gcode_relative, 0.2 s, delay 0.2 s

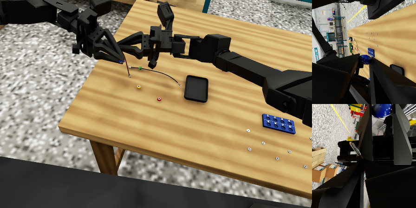R 425 -16 213, -17 99 -1, -51 -8 86, 1. L 379 -33 213, -29 -90 -32, 33 22 -92, 13. Camera -13 -142 565, 61 1 -79, 13 -99 8

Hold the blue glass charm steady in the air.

T1 G91 G1 X0.0 Y0.0 Z0.0 A0.0 B0.0 C0.0 S0.0
T2 G91 G1 X0.0 Y0.0 Z0.0 A0.0 B0.0 C0.0 S2.4
